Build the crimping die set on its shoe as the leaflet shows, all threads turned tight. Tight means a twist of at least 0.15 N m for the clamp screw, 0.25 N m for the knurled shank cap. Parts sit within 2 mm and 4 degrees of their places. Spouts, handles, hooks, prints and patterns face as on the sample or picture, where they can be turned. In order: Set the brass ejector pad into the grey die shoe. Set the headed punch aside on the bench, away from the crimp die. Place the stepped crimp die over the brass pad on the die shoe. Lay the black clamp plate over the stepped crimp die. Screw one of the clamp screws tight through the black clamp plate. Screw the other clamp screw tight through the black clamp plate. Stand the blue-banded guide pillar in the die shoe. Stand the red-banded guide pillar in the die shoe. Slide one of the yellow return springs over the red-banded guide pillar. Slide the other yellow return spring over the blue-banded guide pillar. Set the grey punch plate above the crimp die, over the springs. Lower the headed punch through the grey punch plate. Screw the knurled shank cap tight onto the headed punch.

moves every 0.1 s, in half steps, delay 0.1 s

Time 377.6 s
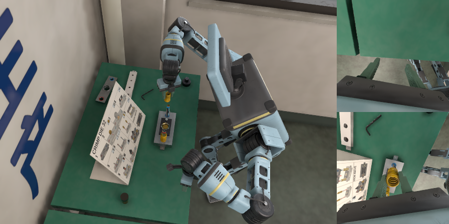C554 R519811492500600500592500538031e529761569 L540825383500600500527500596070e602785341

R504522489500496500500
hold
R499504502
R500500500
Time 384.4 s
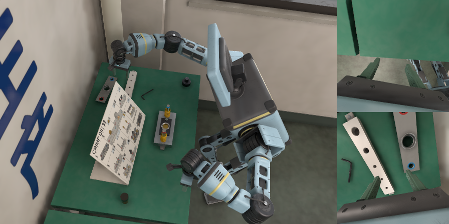C554 R449838550500600500403500526070e521790577 L540825383500600500527500596070e602785341

B530513500
B540517500
B543518500
B538516500
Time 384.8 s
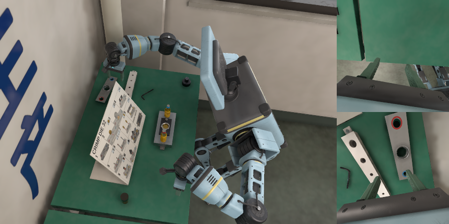C554 R437838542500600500403500526070e507790568 L527825375500600500527500596070e588785331

B526511500
hold
hold
hold
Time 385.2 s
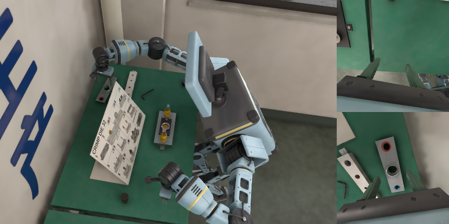C554 R428838536500600500403500526070e501790564 L518826369500600501527499596070e582785327

hold
hold
hold
hold
